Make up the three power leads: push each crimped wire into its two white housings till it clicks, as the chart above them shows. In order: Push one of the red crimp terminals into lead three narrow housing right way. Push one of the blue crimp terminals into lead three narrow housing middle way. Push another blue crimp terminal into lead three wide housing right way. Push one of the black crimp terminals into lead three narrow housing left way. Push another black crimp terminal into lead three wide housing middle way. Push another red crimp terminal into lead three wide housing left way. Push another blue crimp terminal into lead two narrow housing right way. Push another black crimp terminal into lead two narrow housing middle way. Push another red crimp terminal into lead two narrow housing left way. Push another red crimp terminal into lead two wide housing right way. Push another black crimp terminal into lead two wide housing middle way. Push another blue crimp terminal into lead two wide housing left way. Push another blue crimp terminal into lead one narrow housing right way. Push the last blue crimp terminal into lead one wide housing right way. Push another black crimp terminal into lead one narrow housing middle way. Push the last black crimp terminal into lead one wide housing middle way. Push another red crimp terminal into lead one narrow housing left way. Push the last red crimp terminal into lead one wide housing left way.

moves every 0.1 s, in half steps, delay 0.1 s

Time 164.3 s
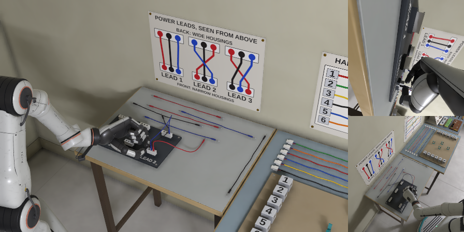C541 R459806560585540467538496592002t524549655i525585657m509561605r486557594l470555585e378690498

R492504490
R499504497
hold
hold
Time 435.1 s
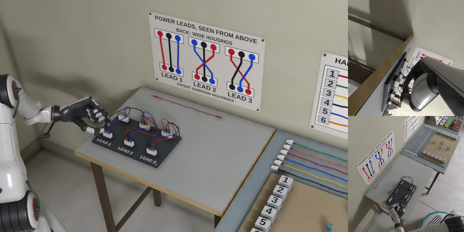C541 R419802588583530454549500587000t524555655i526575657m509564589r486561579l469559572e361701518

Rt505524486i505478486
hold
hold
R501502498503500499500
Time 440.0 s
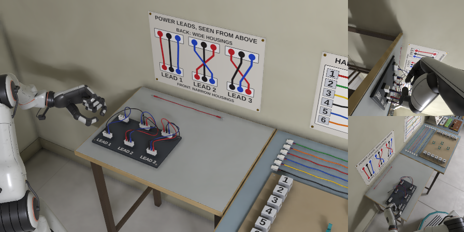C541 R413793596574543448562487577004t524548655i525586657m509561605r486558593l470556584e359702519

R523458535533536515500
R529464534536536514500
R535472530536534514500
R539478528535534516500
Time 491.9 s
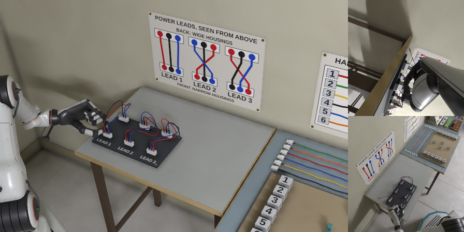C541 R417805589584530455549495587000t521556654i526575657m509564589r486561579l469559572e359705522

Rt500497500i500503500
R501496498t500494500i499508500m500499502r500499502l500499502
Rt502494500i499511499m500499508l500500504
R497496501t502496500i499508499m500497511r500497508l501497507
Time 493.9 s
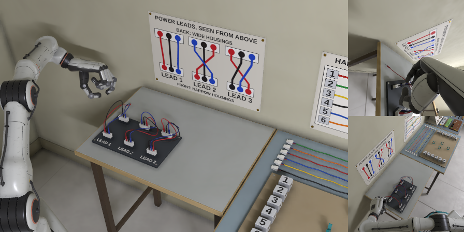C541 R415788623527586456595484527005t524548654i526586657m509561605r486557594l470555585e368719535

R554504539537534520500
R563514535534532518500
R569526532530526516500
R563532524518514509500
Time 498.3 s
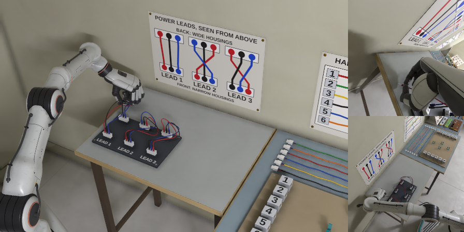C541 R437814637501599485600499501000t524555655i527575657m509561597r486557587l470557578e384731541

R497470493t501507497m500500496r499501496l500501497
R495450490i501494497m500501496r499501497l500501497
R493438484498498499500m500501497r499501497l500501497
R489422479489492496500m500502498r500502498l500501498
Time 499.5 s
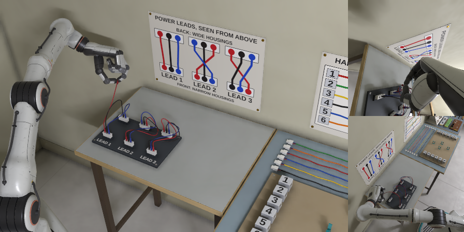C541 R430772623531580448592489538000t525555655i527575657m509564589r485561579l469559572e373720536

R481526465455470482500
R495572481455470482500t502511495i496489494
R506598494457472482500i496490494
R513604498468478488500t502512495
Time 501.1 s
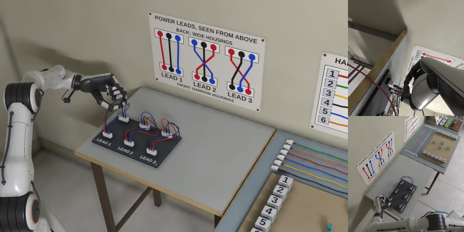C541 R432797614565538434571500571000t523557653i527575656m509563594r486560583l469558576e368723538

Rt501501500l501500501
Rm500500501r500500501
Ri500499500
hold
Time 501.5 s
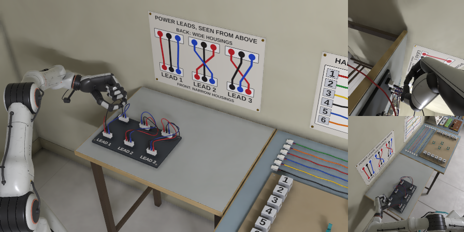C541 R432797614565538434571500571000t523557654i527575656m509562596r486559585l469557577e368723538

hold
Ri501498499
Rt501501500
R495496501i500499499m500500501l501500501
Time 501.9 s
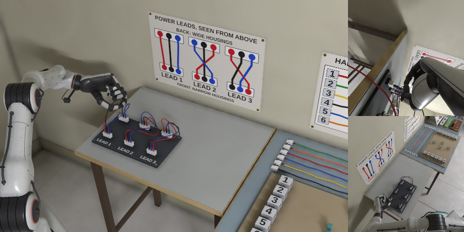C541 R432797614565538434571500571000t523557654i527575657m509562596r486559586l470557578e368723538

R483494513t500497500i499503500m500500504r500499502l501500502
R468492525t500492500i499509500m500500507r500497505l500500504
R454490538500498500500t501491501i499511500m500500503r500498505l500500504
R441486548500496500500i499509500m500500503r500498504
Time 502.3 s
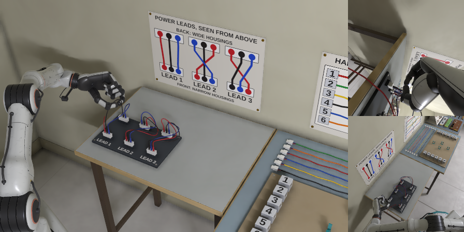C541 R428797618565538435571500571000t524554654i527578656m509562600r486558588l470557580e366726540

R428488557500494500500m499500504r500500503l500500502
R424500561501490498500t500499500i499501500l500499502
R426524561501488498500
R440552550498488499500i499499500l501499501
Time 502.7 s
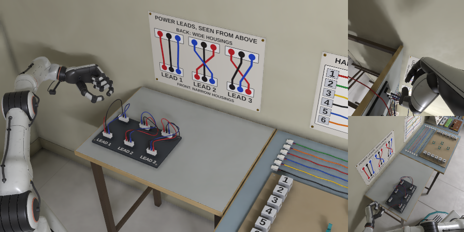C541 R413795631568538438567500574006t524547655i526587657m509562605r486556593l469557583e359738545

R458580535498486499500
R480598518501486498500
R495604504503488499500
R501606498502488501500
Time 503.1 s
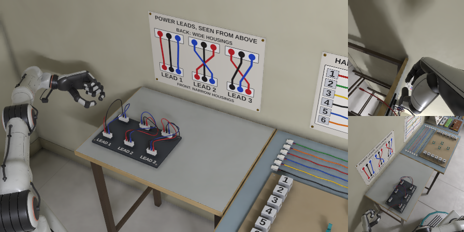C541 R404811640574537444560500580006t524547654i525587657m508562606r486556593l470556584e354754549

R504602498502490501500t500501500
R504588498502494501500i500499500
R504570498
R504546498
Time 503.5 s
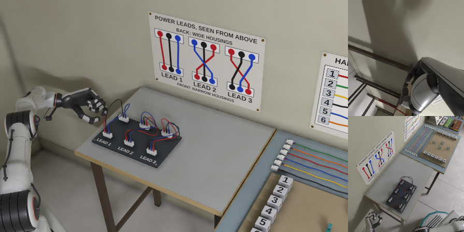C541 R404833640577537448555500583005t524548654i525587657m508562606r486556593l470556584e353763551

R502520497
hold
hold
Ri501499500
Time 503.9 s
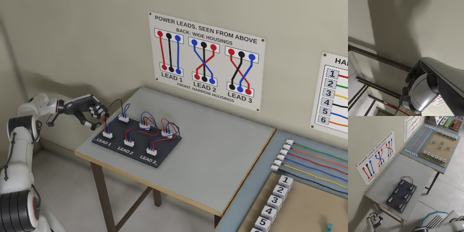C541 R404840640577537449555500584005t524548654i525587657m508562606r486556593l470556584e354767551

hold
hold
hold
R497500482i499500500
R497504463503500499500
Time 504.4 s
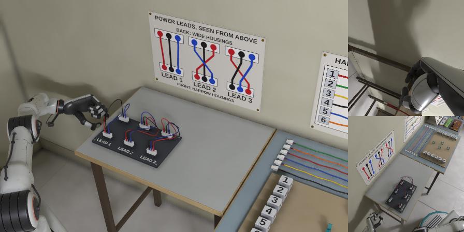C541 R404840640577538449555500584004t524548654i526586657m508562606r486556593l470556584e354767551

R495506446
R499510436504500500500
R511514439504500500500
R522516448
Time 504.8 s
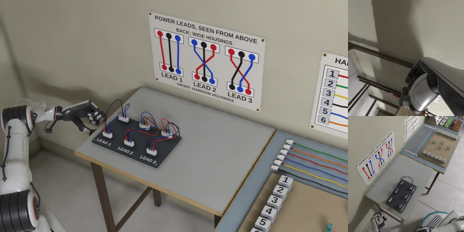C541 R404842630578539451554498584004t524548654i525586657m508562606r486556593l470556584e353753549

R527514463500502500500
R523510477
R517506487
R509502493
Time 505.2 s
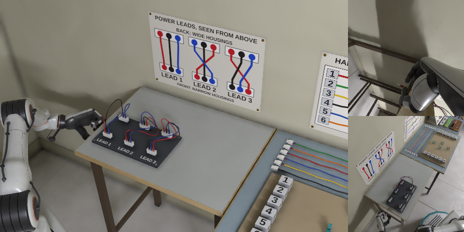C541 R409845621578539451554497584004t524548654i525586657m508562606r486556593l470556584e355747548

R505500496
hold
R502500497
hold
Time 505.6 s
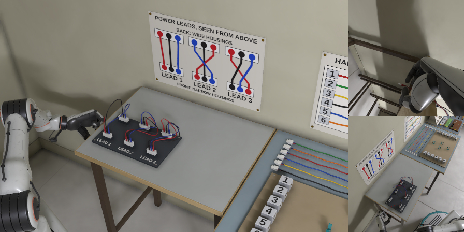C541 R410846621578539451554497584004t524548654i525586657m508562606r486556593l470556584e355747548

hold
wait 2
Rt500504500i501495500
hold
Rt500504500i501495499
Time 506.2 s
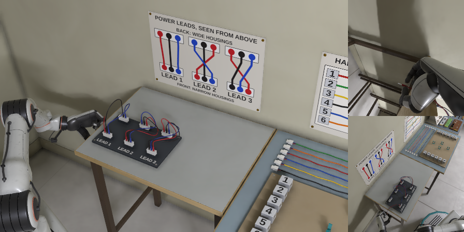C541 R410846620578539451554497584001t524550654i526584657m508562606r486556593l470556584e355747548

Rt500503500i500495499
Rt500503500i500495500
Rt500503500
Rt500504500i500496500
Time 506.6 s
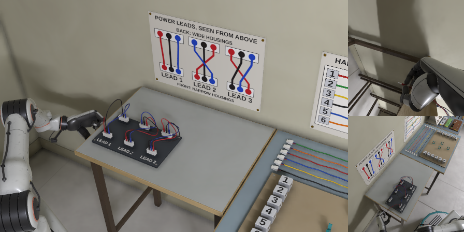C541 R410846620578539451554497584000t524554655i526578657m508562606r486556593l470556584e355747548

Rt500504500i500496500
Rt500504500
Rt500501499i500497498m500500499r500501500
Rt501504497i501494496m500500496r500501497l500500497
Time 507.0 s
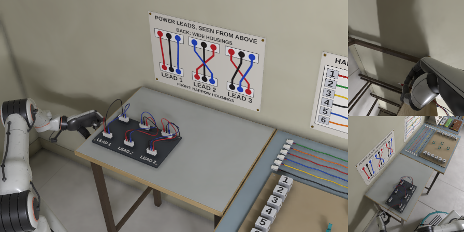C541 R410846620578539451554497584000t524557656i526577658m509562605r486556593l470556584e355747548

Rt502507495i502492494m500500495r500500496l501500496
Rm500500495r500500496
Rt501509496i501492496m500500495r500500496l501501496
Ri501492496m500500496r500500496
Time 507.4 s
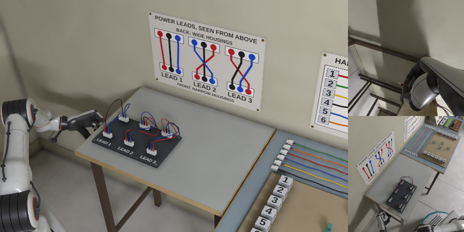C541 R410846620578539451554497584000t525556655i527576657m509562600r486557589l470556581e355747548

Rm500500496r499501496l501501497
Rm500500496r499501496l500501497
Rt501504498i501496498m500500499r500500499l500500499
Rt500499500i500499500m500500502r501499502l500499502
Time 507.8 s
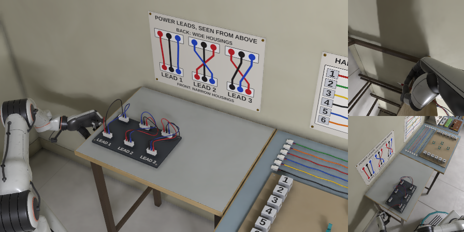C541 R410846620578539451554497584000t524556655i526576657m509562594r486557584l470557576e355747548

Ri500501500m500500503
Rt500498500i500502500r500500502
Rt500497500i500503500
Rt500493500i499507500m500500503r499500502l500500502
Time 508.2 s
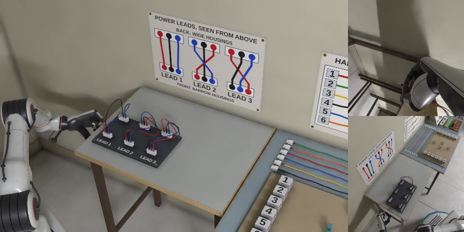C541 R410846620578539451554497584000t524555655i526577657m509562597r487557587l470556579e355747548

Rt500495500m500500503r499500503
Rm500500503l501499503
Rm500500503r500500503l501499503
Rm500500503r500500503
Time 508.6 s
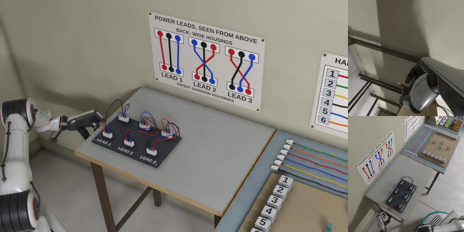C541 R410846620578539451554497584002t524549655i526584657m509562600r486556590l470556581e355747548

Rm500500503l500500502
R501500498i500500499m500500503r500501502l500500502
hold
hold
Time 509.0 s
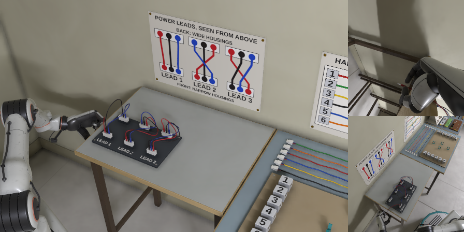C541 R410847620578539451554497584002t524549655i526584657m509561604r486557593l470555584e355747548

R498498499
hold
hold
hold
R501500498
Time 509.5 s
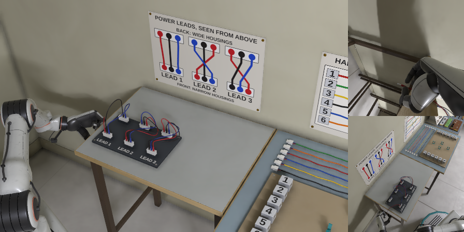C541 R410847620578539451554497584002t524549655i526584656m509561605r486557594l470555585e355747548

R501504498
hold
hold
hold
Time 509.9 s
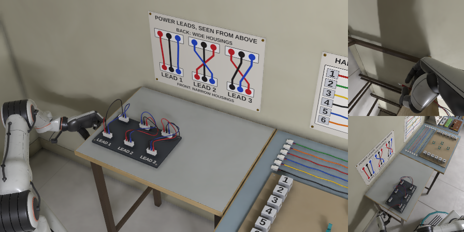C541 R410847621578539451554497584002t524549655i526584656m509561605r486557594l470555585e355748548

Rt500498499i499502500
hold
Rt500498500i500502500
hold
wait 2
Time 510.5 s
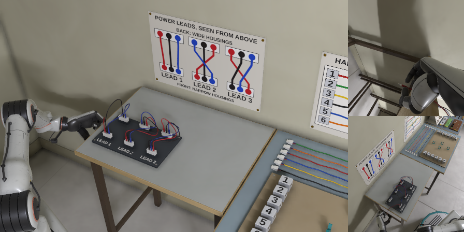C541 R410847621578539451554497584006t524547655i525587656m509562605r486557594l470555585e355748548

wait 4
R502500497
R503502495
hold
R499498497
hold
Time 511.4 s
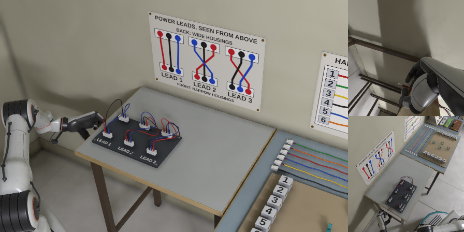C541 R411848620578539451554497584006t524547655i525587656m509562605r486557594l470555585e355748548

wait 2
Rt500506500i500495500
hold
Ri500495500
Rt500503500i500495500
Rt500502500i500495500
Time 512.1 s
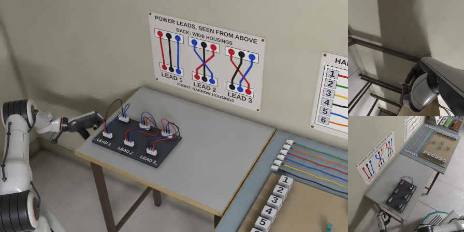C541 R411848620578539451554497584000t524552655i526582657m509561605r486557594l470555585e355748548

Rt500503500i500495500
Rt501504500i501495500
Rt501502498i501497498r500500499l500500499
Rt501504497i501495496m500500496r500500496l501501497
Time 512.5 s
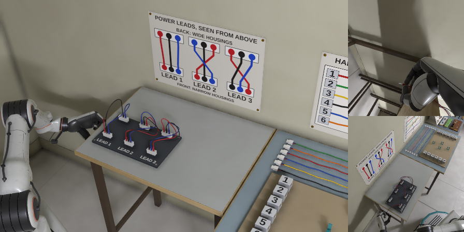C541 R411848620578539451554497584000t524554655i526578658m509561605r486557594l470555585e355748548

Rt501507496i501493495l501501496
Rm500500495r500500496l501501496
Rt501507497i501493497m500500495r500500496l501501496
Rr500500496
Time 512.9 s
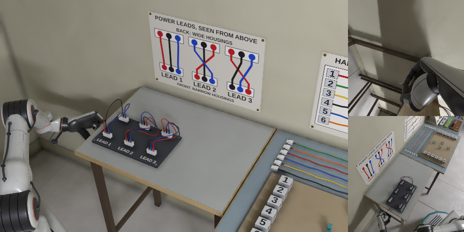C541 R411848620578539451554497584000t524555654i526577656m509562601r486557589l470556581e355748548

Rt501507497m500500496r500501496l500501497
Rm500500496r499501496l500501497
R497492501t501508496i502492495m500500496r499501496l500501497
R491482504m500500496r499501496l500501497
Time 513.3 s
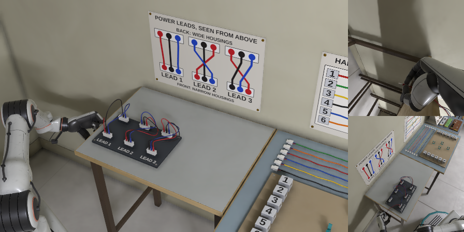C541 R411848620578539451554497584000t524555654i526577657m510562595r486558584l470558576e355748548

R485466510t501509496i502491495m500501496l500501497
R481452512r500502498l500501498
R481436512m500502498
R484420511500502500500
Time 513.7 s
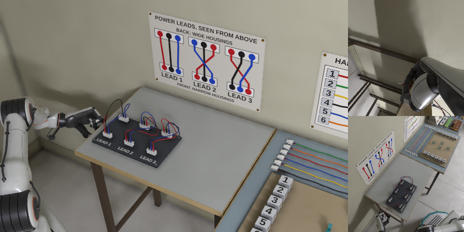C541 R408842622578539451554497584000t524556654i527577656m510563590r486559580l469559573e354745547

R489406510r499502499
R495400509500504500500
R500400504497506501500
R503396502497508501500
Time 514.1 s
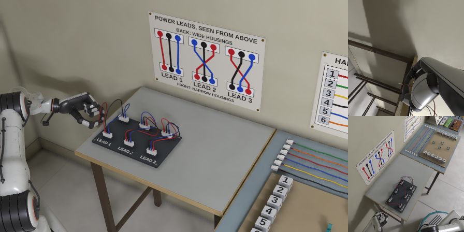C541 R405823625577539450555497583000t524556654i527577656m510564589r485561579l469560572e354735543

R514400497497506501500
R528404491498506499500
R550420483498506499500
R573448471498506499500
